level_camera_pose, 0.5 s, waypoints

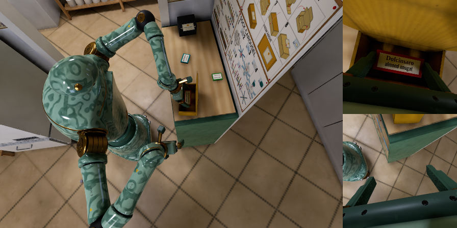R -61 770 142, 25 89 39, 96 -27 0, 110. L 32 845 414, 50 87 -2, -5 0 -100, 99. Base. Camera 911, -7 93 35, 100 7 0
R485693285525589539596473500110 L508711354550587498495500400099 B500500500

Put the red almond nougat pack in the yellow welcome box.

R485693286 L510721354550587497494500400109
